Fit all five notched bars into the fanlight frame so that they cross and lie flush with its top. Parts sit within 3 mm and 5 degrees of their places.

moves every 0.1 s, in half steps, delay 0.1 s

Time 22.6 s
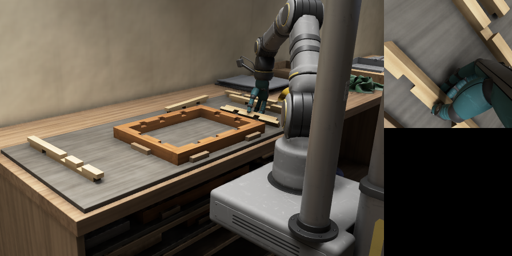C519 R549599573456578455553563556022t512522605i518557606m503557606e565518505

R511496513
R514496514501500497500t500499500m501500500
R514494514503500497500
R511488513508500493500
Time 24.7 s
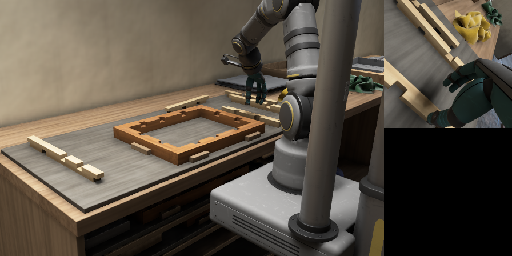C519 R550590574495600494570508571047t512510605i518570606m503570606e555508488

R489504493522500479500
hold
R497500499504500494500
hold
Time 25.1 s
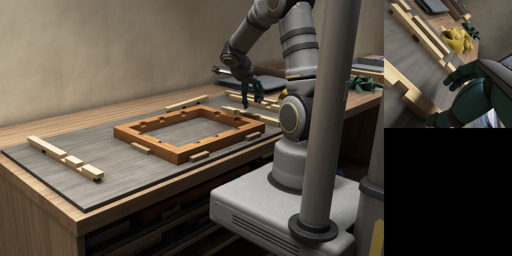C519 R548591572509599510569487571050t512508605i518571606m503571606e552507485

R500500500
hold
R501504502t501501500i500498500m500497500
R500518500t501503500i500496500m500495500
R500536500501498502500m500495500
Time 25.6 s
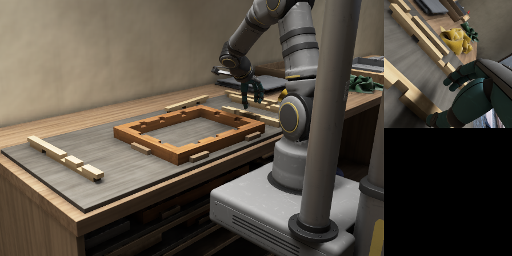C519 R548591572510599510569486571050t512508605i518570606m503571606e552507485

R500546500i500495500m500494500
R500544500t500503500i500495500m500494500e497510522
R500534500t500503500i500495500m500494500
R500522500t500504500i500494500m500494500
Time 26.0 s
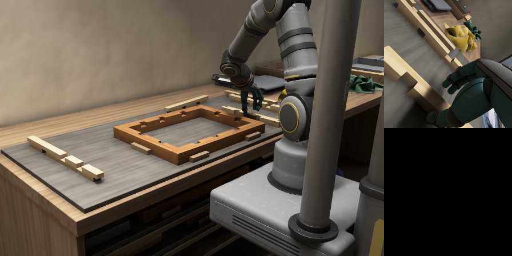C519 R548598572510599510568486572040t513511605i518565606m503564606e551508488

Rt500505500i500494500m500494500
R501504502i500494500m500494500
Rt500505500i500493500m500494500
Rt500506499i500493499m500494499
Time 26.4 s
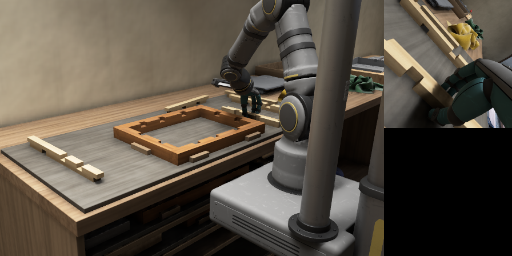C519 R548601572509599510568486572029t513516605i518558606m504557606e550509490

Rt500506499i500493499m500494499
Rt500502500i500494500m500499500
Rt500505499i500498499m500499499
Rt500510498i499496498m500498498
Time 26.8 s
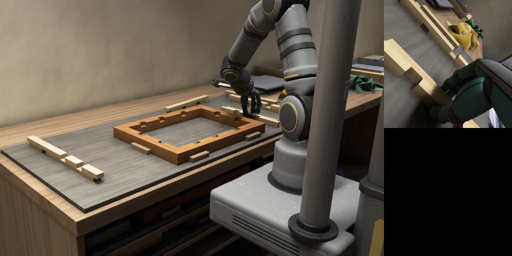C519 R548601572509599510568486572021t513518605i518552606m503552606e550509490

Rt501514497i499494497m500496498
hold
Ri500493498m500495499
hold
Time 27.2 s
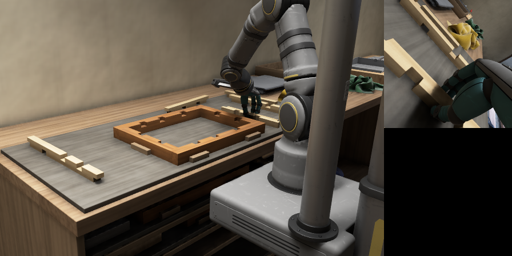C519 R548601572509599510568486572020t513520605i518552605m503552605e550509490

hold
R501498502492500507500
R504496505483500517500
R507496508475502524500
R510496509471500527500
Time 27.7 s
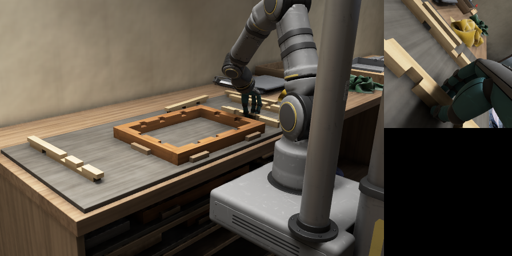C519 R548601572506600506569492572019t513520605i518552605m503552605e551509490

R510496509470500530500
R510496511468500530500
R508498512469500532500
R508500512468500530500
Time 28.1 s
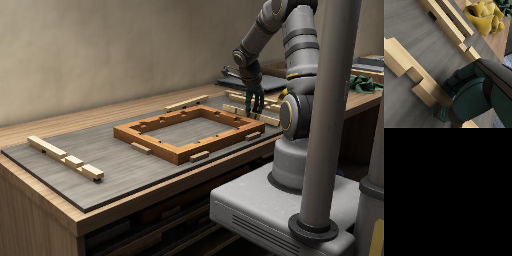C519 R549600573486598485568520570019t513520605i518552605m503552606e556510493

R508500510468500530500
R510500509468500530500
R510502509469500532500
R510504509471500532500
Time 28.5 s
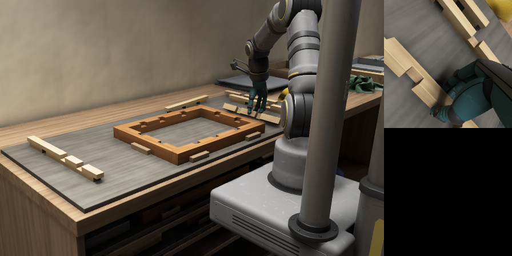C519 R550600575469589467562546564019t513520605i518552605m503552606e562514500

R508504510471500532500
R508504510472498529500
R505502507480500520500
R503502503489500510500
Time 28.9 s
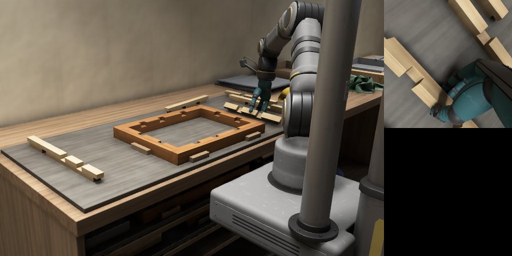C519 R551600576454574452551567554019t513520605i518552605m503551605e567521507

hold
hold
hold
R499500498506500494500t500506499i500497499m500498499
R500500500511500490500t500501500i500500501m500501500
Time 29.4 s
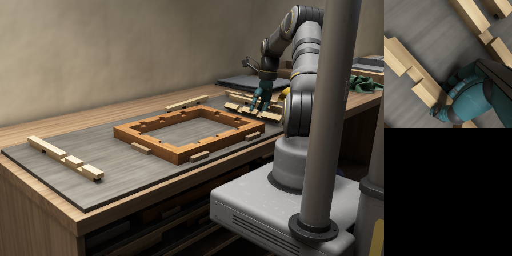C519 R552600576451572450549570552019t514520605i518552605m503551605e569523510

R500498500511500488500t500499500i500501500
R503498503507500491500t500499500i500502500m500502500
R504498505t500498500i500502499m500502500
R507500508t500497500i500503500m500503500
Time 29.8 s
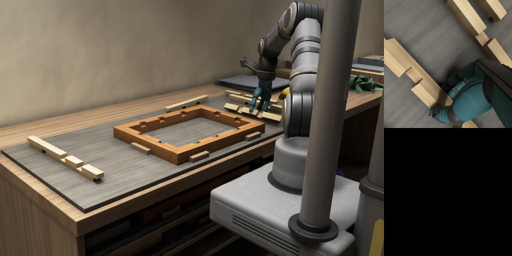C519 R552600576456577454553564556022t514518605i518553605m503553606e567521508

R508500510i500503500m500504500
R510498511m500503500
R511498513m500503500
R513498512t500501500
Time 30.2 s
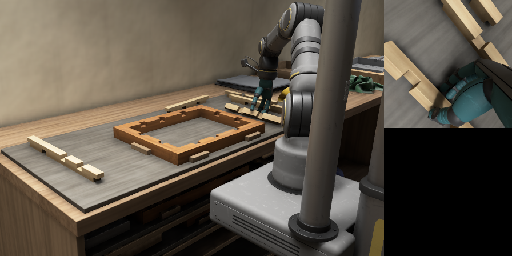C519 R553600578457578455554563556028t514515605i518556605m503555605e567522508

R514496514502500499500t500502500m500502500
R514492514503500497500
R511488513508500493500i500501500
R507482508512500487500t499502500i500502500m500502500
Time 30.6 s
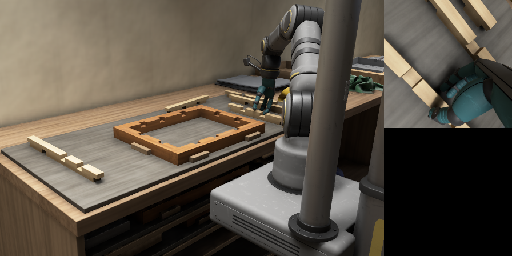C519 R555599580457578455554563556028t514516605i518557605m503557605e568523509

R501470502522500479500
R494458496527500474500t499502500
R488454489532500470500
R484458485530500470500
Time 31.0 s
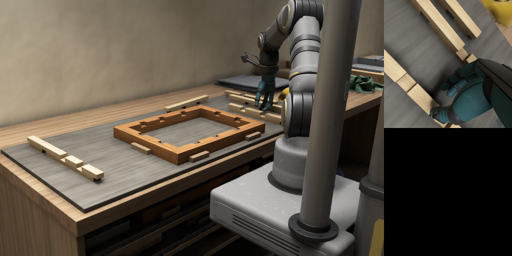C519 R557595581466587464560549563028t513518605i518559605m503559605e565518505

R487472488522500479500
hold
R499496498
hold
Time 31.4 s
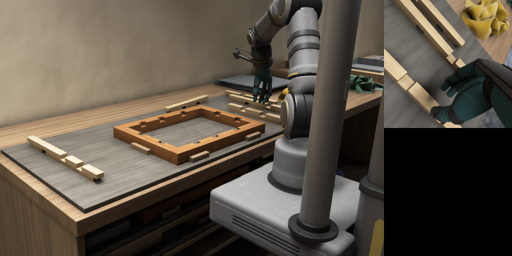C519 R555589579478595478566531569027t513519605i518559605m503559605e561512496

hold
R497500499503500497500t500498500i500502500m500502500
R496502499506502494500t500493500i500508500m500508500
R494504494514502485500t500491500i500509500m500509500
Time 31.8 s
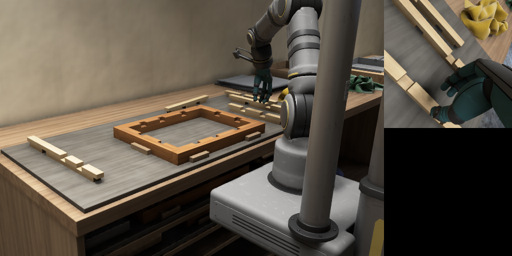C519 R555589579479595478566530569028t513519605i518559605m503559605e560512496

R490504491520504478500
R490506489525504474500
R488506489527504474500
R491504493522504477500
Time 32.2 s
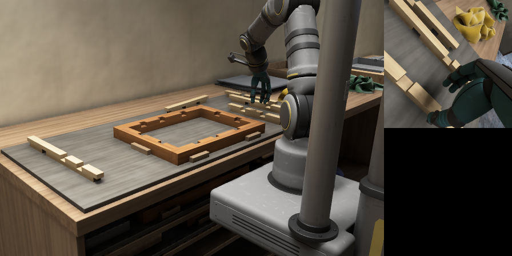C519 R554590578489599489570515570044t513511605i518568605m503568605e557510492

R492502494515502484500
hold
hold
hold
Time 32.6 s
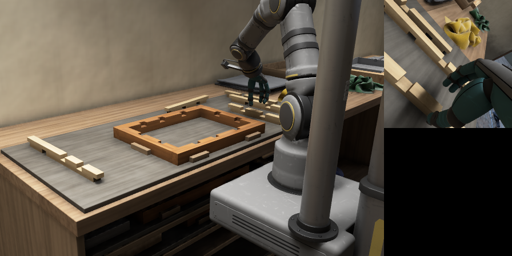C519 R553591577500600500572500569045t513510605i518568605m503568605e554509490

R500518500t500503500i500497500m500497500
R502536499t500506500i500495500m500495500e502508516
R502548499
R503544501t500505500i500495500m500495500
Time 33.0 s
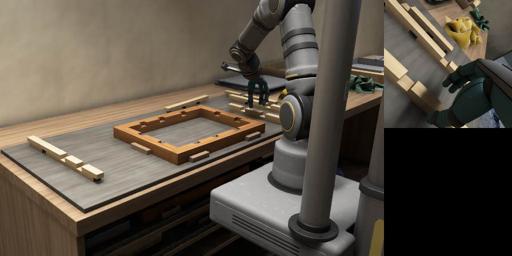C519 R553594577500600500572500570041t513512605i518566605m503566605e554509491

R500534500t500505499i500495500m500495500
R500522500t500505500i500495500m500495500
R500512500t500505500i500495500m500495500
Rt500504500i500495500m500495500
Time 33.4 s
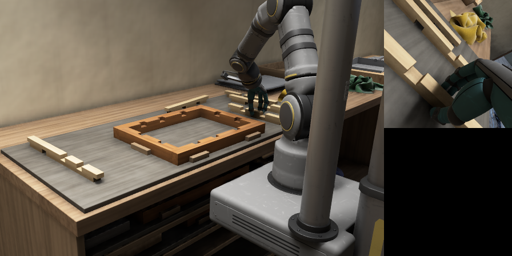C519 R553600577500600500572500570029t513518605i518560605m503560605e554511494

Rt500505500i500495500m500495500
Rt500505500i500495500m500495500
Rt500505500i500495500m500495500
Rt500501500i500498500m500497500
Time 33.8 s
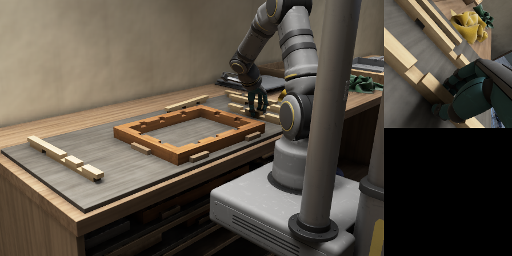C519 R553601577500600500572500570018t513523605i518554606m503554605e553511494

Rt500507498i499496499m500498499
Rt501513496i499493497m501497498
Rt501518494i499490496m501496497
hold
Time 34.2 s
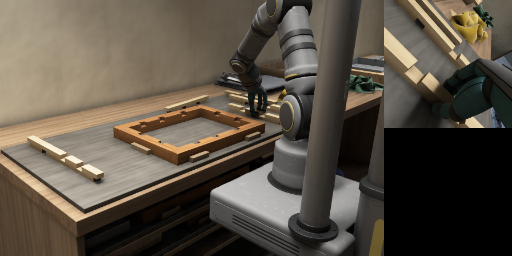C519 R553601577500600500572500570015t513525605i518553605m503553605e553511494

Ri500489497m500494498
hold
Rt502516495
R498496501
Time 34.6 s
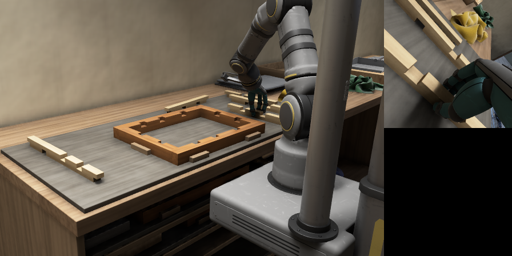C519 R553601577500600500572500570015t513525604i518553606m504553605e553511494

R498486501
R498470501
R500446500
R497428499500496500500
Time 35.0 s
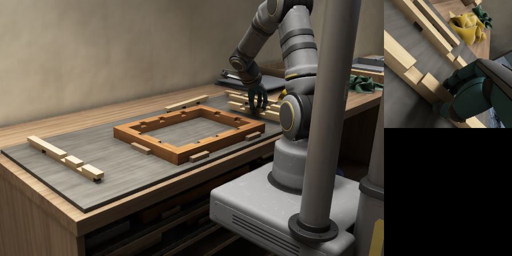C519 R553598577500600500572500569015t513525604i519552606m504553605e554510493

R492430494500482500500
R483446487500466500500
R475470477503446501500
R467486473504432501500
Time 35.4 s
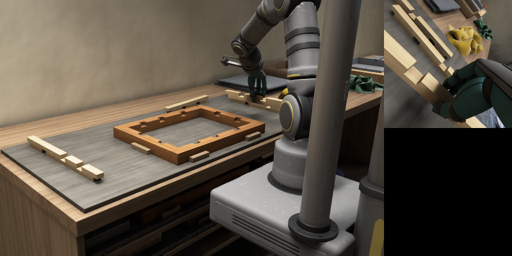C519 R552588576500600500565500576015t513525604i519552606m503553605e556507486

R461496467504420501500
R458500466503418501500
R463500468503422503500
R467500473503430503500
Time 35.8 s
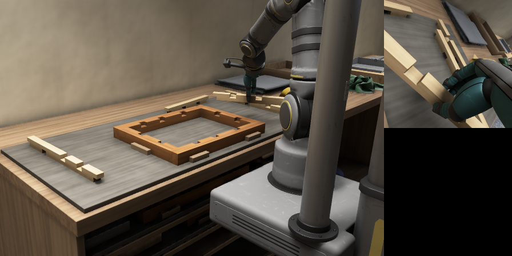C519 R545586570499600502519498598015t513525604i519552606m503553605e559503476

R472500476503436503500
R472500476503440503500
R471500478501440504500
R469498477501436504500
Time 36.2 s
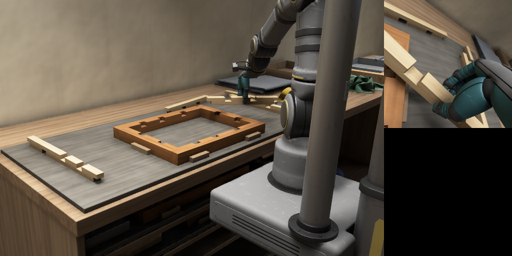C519 R540586565497600504480496598015t513525604i519552606m503553605e561502472

R465500474501428504500
R460498470502418506500
R457498469503414508500
R457498469503412508500
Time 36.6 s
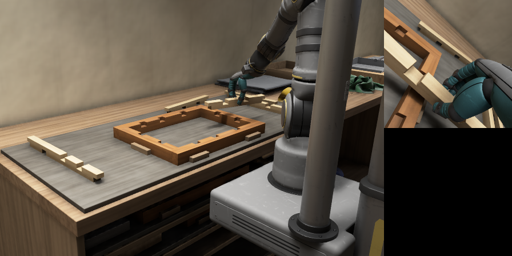C519 R533586560494600502440494580015t513525604i519552606m503553605e562502472

R459500468500412506500
R459500468499410504500
R458500466498410505500
R456500467498412505500
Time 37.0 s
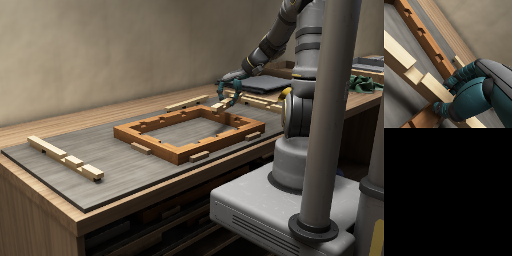C519 R526586554490600499408491538015t513525604i519552606m503553605e563504479

R458500466496412506500
R459500468495412504500e504530564
R459500468495412504500
R459502468495416504500
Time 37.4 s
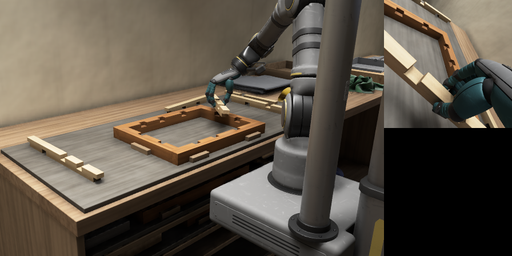C519 R518586548490599491402489484015t513525604i519552606m503553605e563508489

R460504470495420504500
R463506473496428501500
R471510478498444501500
R480512486498462501500
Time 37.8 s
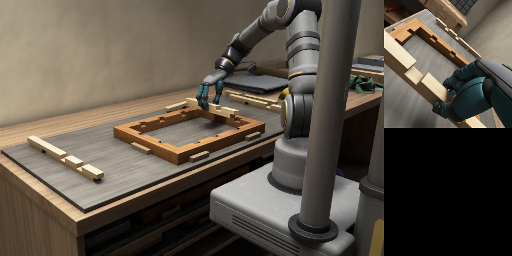C519 R512587543494599485421486441015t513525604i519552606m503553605e561514500

R490512491498480501500t503516495i498488496
R497508497
hold
R500502500
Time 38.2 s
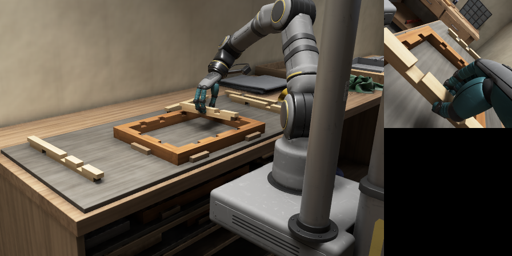C519 R510588541496599484429486431015t514525604i517553606m503553605e559517503

hold
hold
hold
R499506504498490501500
R500512506497484503500
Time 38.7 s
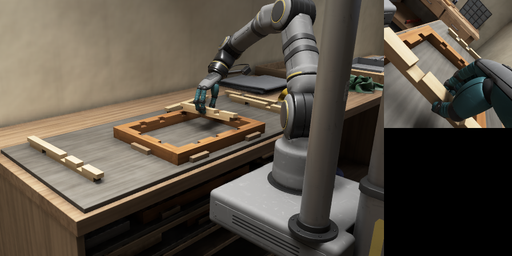C519 R510589541496599484429486431014t514525605i517553606m503552605e559517503

R498514505497484503500
R499510503t500516495i500488496
R497506503
R496506506
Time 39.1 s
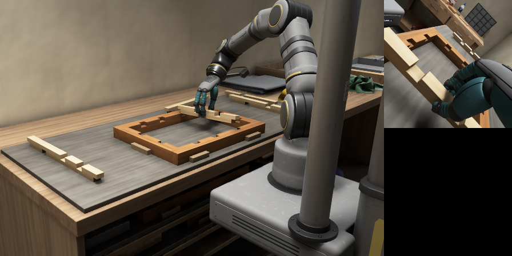C519 R510591542496598482435483426014t514525605i517553606m503552605e558520507

R497508503503500503500
R500512500509500507500
R503516497510500509500
R503518497510500509500
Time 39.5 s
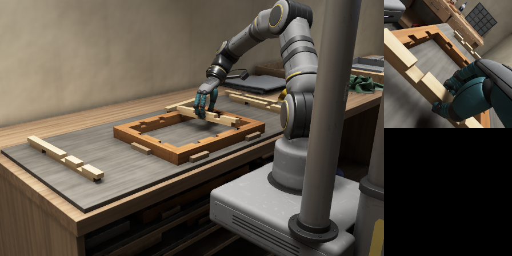C519 R509592542494598484435484426014t514525605i517552606m503552605e558520507

R502514499
hold
hold
hold
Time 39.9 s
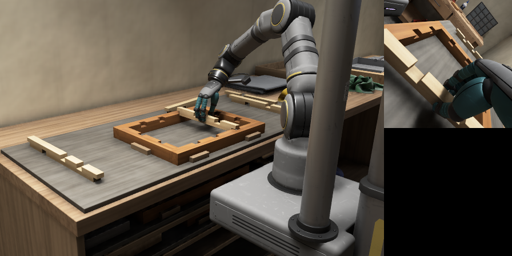C519 R509595542490599488436484425015t513525605i517552606m503552605e559519506

R500504500497504499500
R501508502495506498500
R503508503
R504504505
R506502506
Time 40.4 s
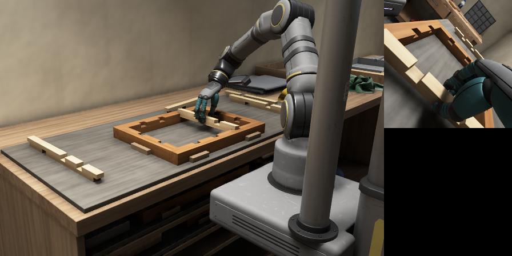C519 R510596542491599486434483427015t513525605i517552606m503553605e559520507

R507504508
R507504508501500497500
R506504506505500496500
R501506502511500490500
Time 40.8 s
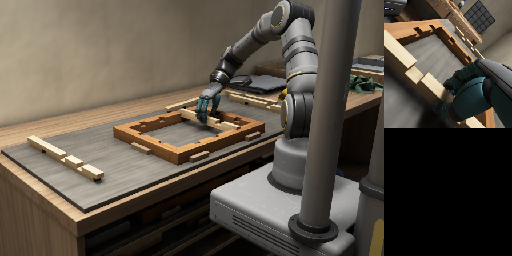C519 R511597543491599486434483427015t513525605i517552606m503553605e560521507

R499508498517500483500t500516495
R497512499515500484500
R497512499511500490500
hold
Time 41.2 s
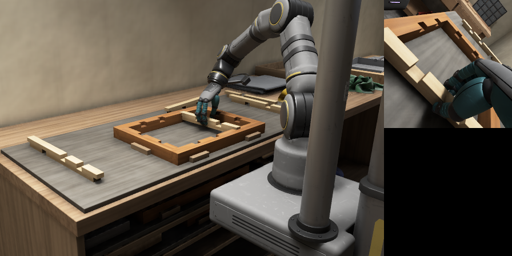C519 R511598543499600494433495426015t513525604i517553606m503553605e558518505

hold
R500502500
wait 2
R500500500t500508498i500494498m500497499
Rt501500500i500499500m500499500
Rt500499500i500501500m500501500
Rt500499500i500502500m500502500
Rt500498500i500502500m500503500
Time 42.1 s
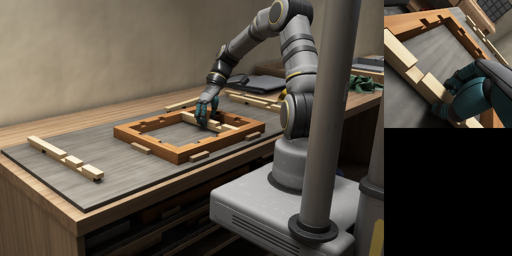C519 R511599543500600496433498426018t513523605i517554606m503554605e557518504

Rt500498500i500503500m500503500
Rt500492500i500509500m500508500
R500498500t500488500i500513500m500513500
R500490500
R500478500
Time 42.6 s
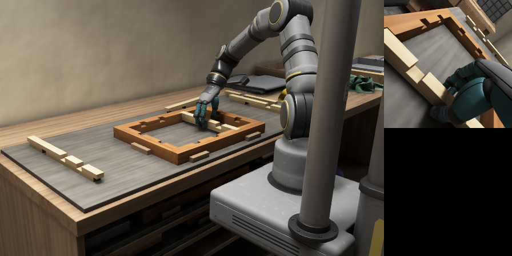C519 R511599543500600496433497426032t513517605i517562606m503562605e557518504

R497458499
R495440498
R481436488
R461446474
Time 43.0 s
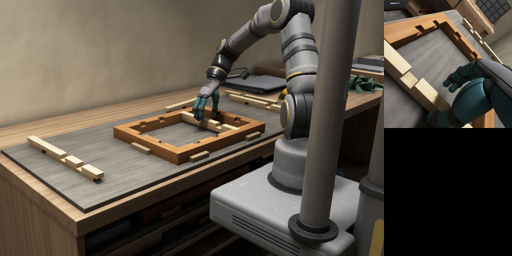C519 R511593543500600496433498426045t513510605i517568606m503569605e558516502

R435468455
R412486438500502500500
R395496425
R386498419
